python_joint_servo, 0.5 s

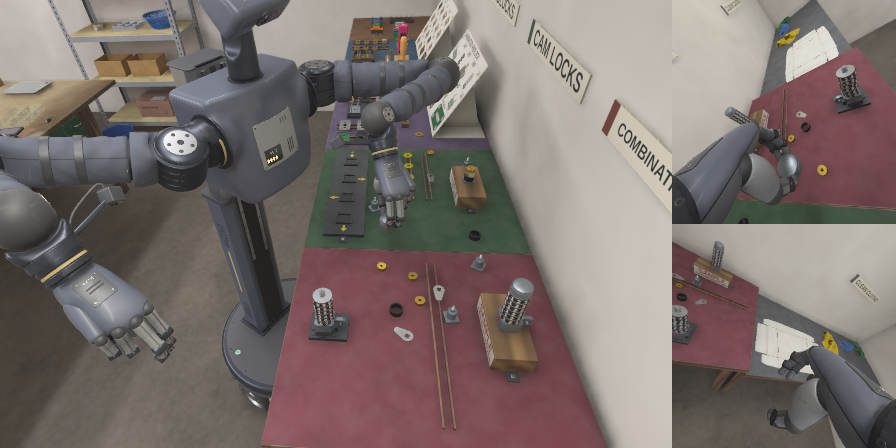R joints 63 125 -52 118 115 -59 -7, 331 -500 273, 0 0 -100, 100 10 0, 48, tips 15 15 124, 24 79 126, 6 79 125, -10 40 66, -21 39 59. L joints 91 39 -88 134 60 -74 64, 410 36 158, 0 0 -100, -82 58 0, 29, tips 16 -26 124, 23 -70 125, 6 -70 125, -10 -42 56, -22 -41 51. Torso joints 688. Camera 754 -576 753, -47 58 -66, 80 60 -5
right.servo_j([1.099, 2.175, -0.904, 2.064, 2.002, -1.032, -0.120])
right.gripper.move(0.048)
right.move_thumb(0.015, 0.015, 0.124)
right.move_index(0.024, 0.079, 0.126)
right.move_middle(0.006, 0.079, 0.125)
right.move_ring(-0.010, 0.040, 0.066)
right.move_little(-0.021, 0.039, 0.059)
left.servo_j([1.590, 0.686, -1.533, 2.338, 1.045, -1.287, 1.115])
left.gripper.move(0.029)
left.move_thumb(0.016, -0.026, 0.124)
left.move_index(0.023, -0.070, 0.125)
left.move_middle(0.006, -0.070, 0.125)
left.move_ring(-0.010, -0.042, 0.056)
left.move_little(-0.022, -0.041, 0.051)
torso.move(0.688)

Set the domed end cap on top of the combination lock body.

right.servo_j([1.111, 2.169, -0.900, 2.061, 1.999, -1.048, -0.115])
right.gripper.move(0.049)
left.servo_j([1.635, 0.285, -1.513, 2.095, 1.063, -1.346, 1.210])
left.gripper.move(0.014)
left.move_thumb(0.020, -0.064, 0.107)
left.move_index(0.022, -0.050, 0.118)
left.move_middle(0.006, -0.050, 0.117)
left.move_ring(-0.011, -0.042, 0.056)
left.move_little(-0.021, -0.041, 0.051)
torso.move(0.686)
